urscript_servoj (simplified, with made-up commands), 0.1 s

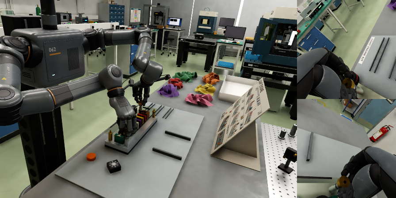R joints 54 50 -64 123 35 -104 104, 539 -107 109, 0 0 -100, 87 -50 0, 21, tips 15 27 124, 25 67 125, 6 64 125, -13 42 57. L joints 87 56 -86 108 117 -106 -142, 456 169 108, 0 0 -100, 86 -51 0, 22, tips 18 -26 124, 25 -64 124, 6 -65 124, -14 -43 57. Torso joints 654. Base. Camera 888 -691 545, -38 83 -40, 89 44 7
right: servoj([0.9479, 0.8766, -1.1103, 2.1494, 0.6033, -1.8065, 1.8228])
right: rq_move(198)
right: set_thumb([0.015, 0.027, 0.124])
right: set_index([0.025, 0.067, 0.125])
right: set_middle([0.006, 0.064, 0.125])
right: set_ring([-0.013, 0.042, 0.057])
left: servoj([1.5174, 0.9788, -1.5055, 1.8767, 2.0432, -1.8517, -2.4851])
left: rq_move(197)
left: set_thumb([0.018, -0.026, 0.124])
left: set_index([0.025, -0.064, 0.124])
left: set_middle([0.006, -0.065, 0.124])
left: set_ring([-0.014, -0.043, 0.057])
set_torso([0.654])
set_base([0.000, 0.000, 0.0000])

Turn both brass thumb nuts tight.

right: servoj([0.9486, 0.8726, -1.1131, 2.1468, 0.6029, -1.8111, 1.8248])
right: rq_move(189)
right: set_thumb([0.016, 0.025, 0.124])
right: set_index([0.025, 0.069, 0.125])
right: set_middle([0.006, 0.065, 0.125])
right: set_ring([-0.013, 0.041, 0.058])
left: servoj([1.5168, 0.9768, -1.5069, 1.8809, 2.0385, -1.8527, -2.4898])
left: rq_move(188)
left: set_thumb([0.017, -0.024, 0.124])
left: set_index([0.025, -0.066, 0.124])
left: set_middle([0.006, -0.068, 0.124])
left: set_ring([-0.013, -0.043, 0.056])
set_base([0.000, 0.000, -0.0002])
